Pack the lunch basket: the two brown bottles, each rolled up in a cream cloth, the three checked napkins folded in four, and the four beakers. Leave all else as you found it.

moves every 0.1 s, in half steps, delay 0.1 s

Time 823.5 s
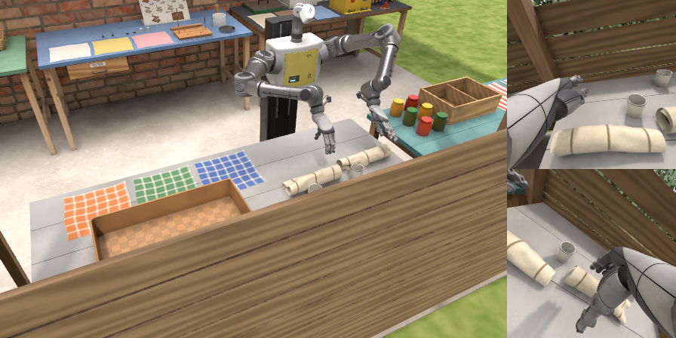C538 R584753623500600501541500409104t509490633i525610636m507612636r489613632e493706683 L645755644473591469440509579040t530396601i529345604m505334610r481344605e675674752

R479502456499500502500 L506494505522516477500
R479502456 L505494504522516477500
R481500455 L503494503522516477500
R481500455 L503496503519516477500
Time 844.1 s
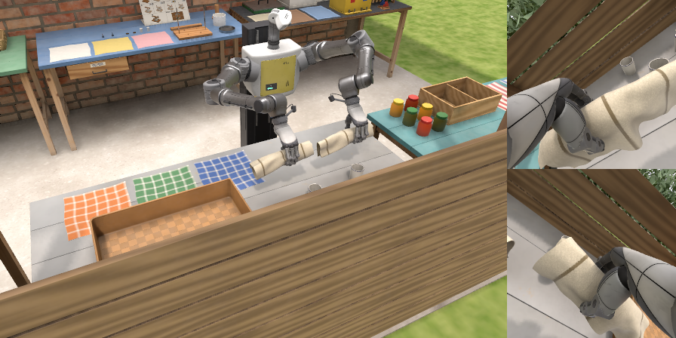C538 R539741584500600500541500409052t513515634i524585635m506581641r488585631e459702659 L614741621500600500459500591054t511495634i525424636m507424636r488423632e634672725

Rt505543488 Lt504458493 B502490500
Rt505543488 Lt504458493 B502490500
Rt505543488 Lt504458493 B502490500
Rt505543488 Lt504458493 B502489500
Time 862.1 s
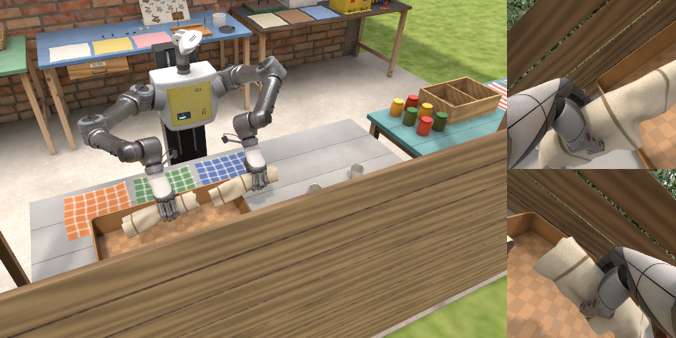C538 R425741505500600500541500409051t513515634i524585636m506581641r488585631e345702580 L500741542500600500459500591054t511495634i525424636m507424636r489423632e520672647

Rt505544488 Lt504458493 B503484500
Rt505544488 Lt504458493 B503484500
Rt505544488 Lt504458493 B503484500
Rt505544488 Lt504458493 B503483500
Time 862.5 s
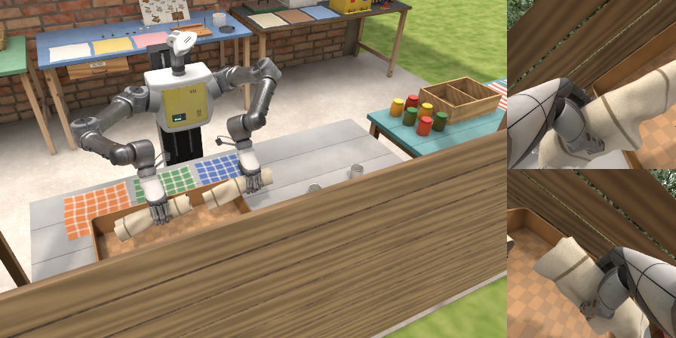C538 R419741501500600500541500409051t513515634i524585636m506581641r488585631e339702576 L494741538500600500459500591054t511495634i525424636m507424636r489423632e514673643

Rt505544488 Lt504458493 B503483500
Rt505544488 Lt504458493 B503483500
Rt505544488 Lt504458493 B504483500
Rt505544488 Lt504458493 B504482500
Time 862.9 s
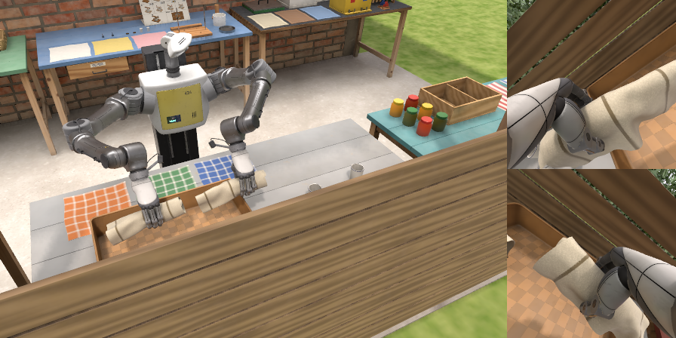C538 R413741497500600500541500409051t513515634i524585636m506580641r488585631e333702572 L488741534500600500459500591054t511495634i525424636m507424636r489423632e508673639

Rt505544488 Lt504458493 B504482500
Rt505544488 Lt504458493 B503482500
Rt505544488 Lt504458493 B503482500
Rt505544488 Lt504458493 B503482500
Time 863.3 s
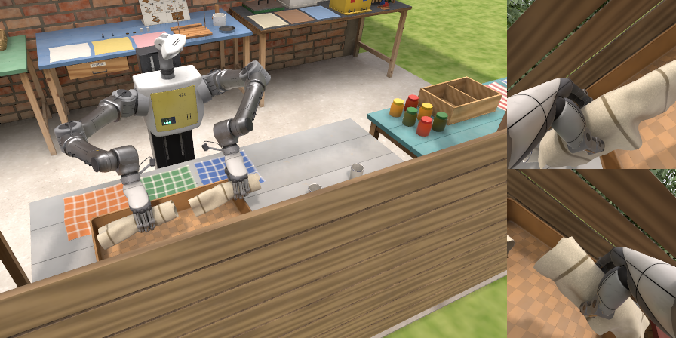C538 R407741493500600500541500409051t513515634i524585636m506580641r488585631e327702568 L482741530500600500459500591054t511495634i525424636m507424636r489423632e502673634

Rt505544488 Lt504458493 B504481500
Rt505544488 Lt504458493 B504481500
R500494503t505544488 Lt504458493 B504481500
Rt505544488 Lt504458493 B503482500
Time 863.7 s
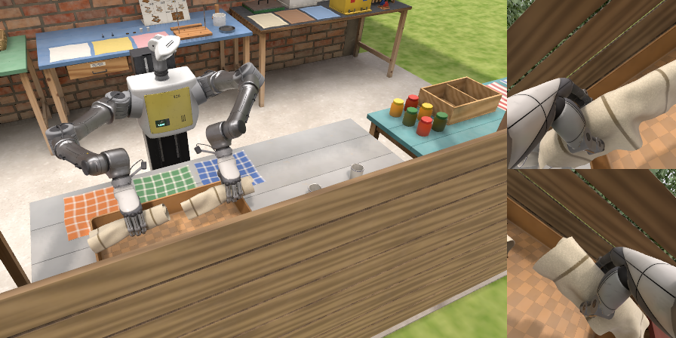C538 R401741488500600500541500409051t513515634i524585636m506580641r488585631e321702563 L476741525500600500459500591054t511495634i525424636m507424636r489423632e496673630

Rt505544488 Lt504458493 B503482500
Rt505544488m500465488 Lt504458493 B503482500
Rt505544488 Lt504458493 B504481500
Rt505544487i499489498 Lt504458493 B504481500
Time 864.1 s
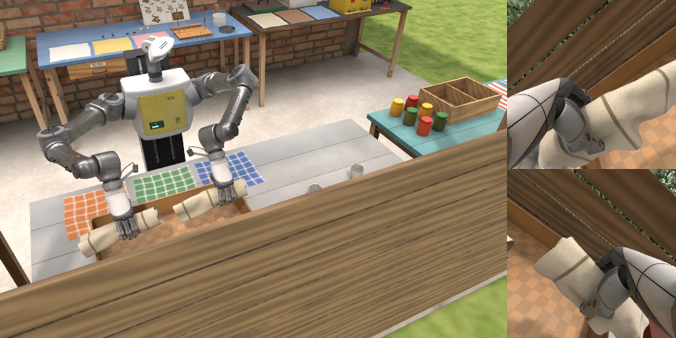C538 R394741484500600500541500409051t513515634i525584636m510580642r488585632e314702559 L469741521500600500459500591054t511495634i525424636m507424636r489423632e489672626

Rt505545487i499489498m496464487 Lt504458493 B504481500
Rt505545487 Lt504458493 B503482500
Rt505545487 Lt504458493 B503482500
Rt505545487 Lt504458493 B503482500
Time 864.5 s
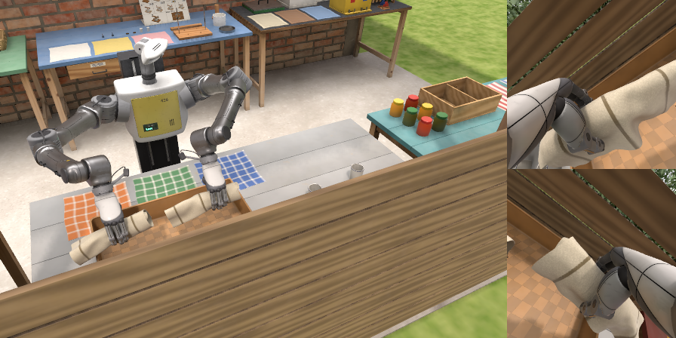C538 R388741480500600500541500409051t513515634i525583635m510580642r489585632e308702555 L463741517500600500459500591054t511495634i525424636m507424636r489423632e483672621

Rt505545487 Lt504458493 B504481500
Rt505545487 Lt504458493 B504482500
Rt505545487 Lt504458493 B504482500
Rt505545487 Lt504458493 B503482500
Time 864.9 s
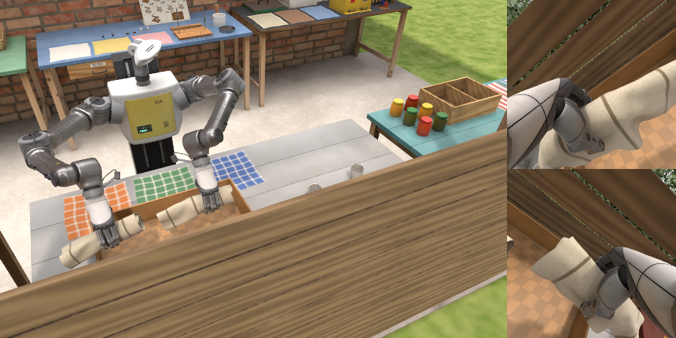C538 R382741475500600500541500409051t513515634i525583635m510580642r489585632e302702550 L457741512500600500459500591054t511495634i525424636m507424636r489423632e477673617

Rt505545487 Lt504458493 B503482501
Rt505545487 Lt504458493 B503483500
Rt505545487 Lt504458493 B503483500
Rt505545487 Lt504458493 B503484500
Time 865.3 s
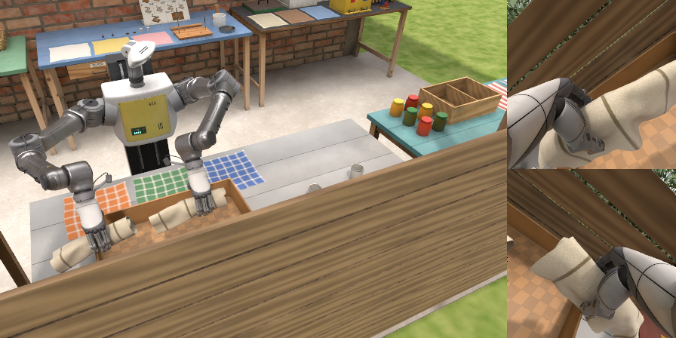C538 R376741471500600500541500409051t513515634i525583635m510580642r488585632e296702546 L451741508500600500459500591054t511495634i525424636m507424636r489423632e471672613

Rt505545487 Lt504458493 B503484500
Rt505545487 Lt504458493 B503484500
Rt505545487 Lt504458493 B503484500
Rt505545487 Lt504458493 B503484500
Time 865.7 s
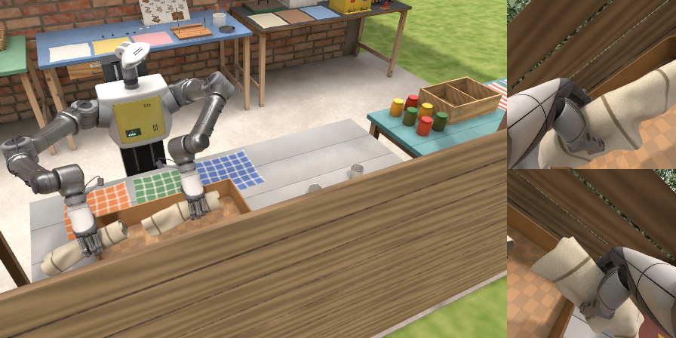C538 R370741468500600500541500409051t513515634i525583635m510580642r488585632e290702542 L445741504500600500459500591054t511495634i525424636m507424636r489423632e465673609

Rt505545487 Lt504458493 B503485500
Rt505545487 Lt504458493 B503485500
Rt505545487 Lt504458493 B503486500
Rt505545487 Lt504458493 B503486500
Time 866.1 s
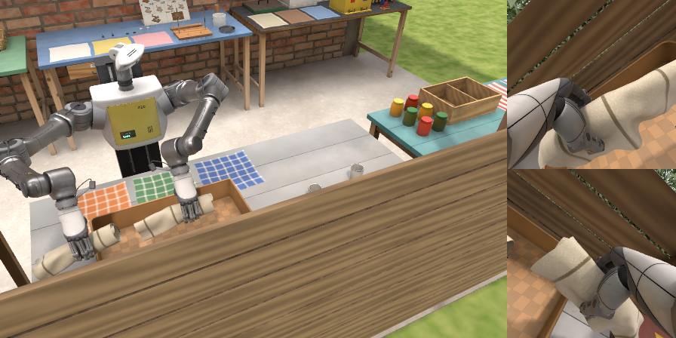C538 R365741464500600500541500409051t513515634i525583635m510580642r488585632e285702539 L440741501500600500459500591054t511495634i525424636m507424636r489423632e460673605

Rt505545487 Lt504458493 B503487500
Rt505545487 Lt504458493 B502487500
Rt505545487 Lt504458493 B502487500
Rt505545487 Lt504458493 B502487500
